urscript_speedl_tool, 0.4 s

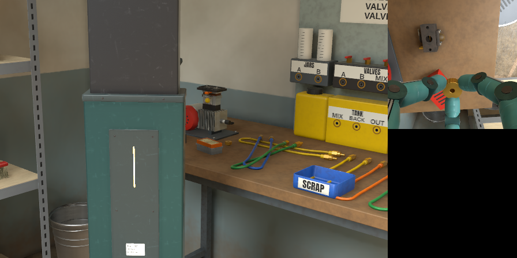R -111 338 1826, -1 100 -1, -97 -1 -26, 17, tips 0 -17 151, 14 8 152, -15 9 152. Base. Camera 505, 0 24 97, 100 -1 0

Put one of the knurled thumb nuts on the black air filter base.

speedl(in_tool([-0.049, -0.193, -0.096, 0.01, 0.01, -0.67]), a=5)
rq_move(251)
set_thumb([0.000, 0.000, 0.000])
set_index([0.000, 0.000, 0.000])
set_middle([0.000, 0.000, 0.000])
set_base([0.000, 0.000, 0.000])
